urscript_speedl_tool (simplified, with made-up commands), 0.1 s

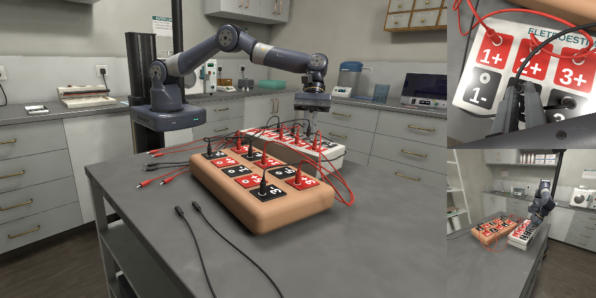R 276 213 783, -17 85 -50, -94 1 33, 10. Base. Camera 1170, 1 34 94, 100 -2 0

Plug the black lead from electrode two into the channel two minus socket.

speedl(in_tool([-0.014, 0.004, 0.025, 0.00, 0.00, 0.00]), a=5)
rq_move(255)
set_base([0.000, 0.000, 0.00])
